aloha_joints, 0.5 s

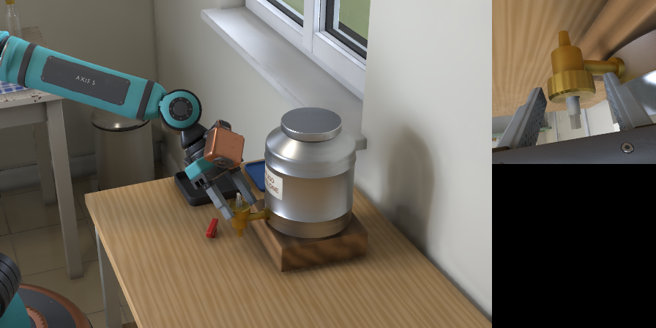R joints 4 -9 115 -36 41 54, 678 -127 962, 55 -42 -72, 60 80 -1, 60. Camera 767 -1520 1843, -5 87 -49, 100 5 -1
[0.066, -0.153, 2.007, -0.633, 0.715, 0.944, 0.55]

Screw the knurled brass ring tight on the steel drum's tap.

[0.235, -0.188, 2.038, 0.169, 0.522, -0.239, 0.55]
